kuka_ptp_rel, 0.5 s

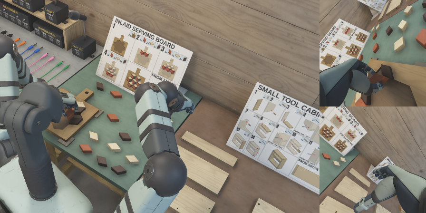R joints 156 12 57 92 62 -27 -11, 504 -62 335, 0 0 -100, 100 0 0, 81, tips 13 -10 103, 18 89 104, 3 90 105, -11 90 102. L joints 156 30 -42 126 -31 -1 -64, 395 383 59, 1 -1 -100, -95 32 -1, 15, tips 13 -20 104, 13 -58 105, 5 -38 52, -9 -36 47. Torso joints 687. Base. Camera -114 -440 1145, 55 40 -73, 67 -73 10

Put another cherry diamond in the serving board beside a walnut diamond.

L: PTP_REL {A1 -0.40, A2 0.50, A3 -0.09, A4 0.32, A5 -0.26, A6 0.29, A7 -1.07}
L: GRIP(0.1)
